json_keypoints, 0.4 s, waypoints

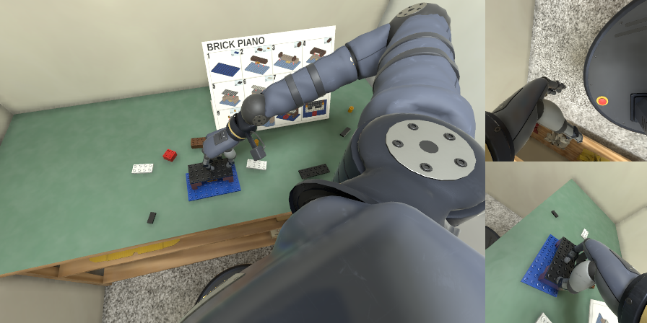R 392 -233 866, 1 -1 -100, 53 85 0, 22, tips 14 21 124, 15 71 125, 7 45 63, -10 42 56, -22 42 51. L 31 272 459, -72 -21 -66, -53 -44 72, 96, tips 15 12 123, 21 -106 124, 4 -106 125, -13 -107 122, -28 -104 102. Base. Head -43 58. Camera 95 -45 1436, 39 -37 -85, -69 -73 0
{"right": {"points": [390.3, -231.5, 985.6, 380.7, -250.2, 865.6, 402.9, -214.9, 865.6], "thumb": [14.2, 21.1, 124.4], "index": [15.5, 70.9, 124.7], "middle": [6.7, 44.8, 62.8], "ring": [-10.4, 42.1, 56.1], "little": [-22.0, 42.0, 51.0]}, "left": {"points": [117.0, 296.7, 538.5, -0.4, 246.1, 500.7, 61.6, 297.6, 417.2], "thumb": [15.1, 12.0, 123.1], "index": [21.1, -105.7, 124.2], "middle": [4.0, -106.2, 125.3], "ring": [-12.5, -106.9, 121.5], "little": [-28.1, -104.4, 102.2]}, "base": [0.0, 0.0, 0.000], "head": [-0.758, 1.012]}

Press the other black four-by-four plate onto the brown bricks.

{"right": {"points": [391.5, -233.3, 977.0, 384.5, -245.3, 857.0, 398.7, -222.7, 856.9], "thumb": [15.9, 34.2, 122.1], "index": [16.4, 62.0, 123.2], "middle": [6.7, 44.8, 63.4], "ring": [-10.6, 42.2, 55.7], "little": [-21.6, 42.0, 51.1]}, "left": {"points": [118.7, 295.8, 539.2, 1.1, 245.3, 501.8, 62.8, 296.9, 418.2]}, "base": [0.0, 0.0, 0.001]}
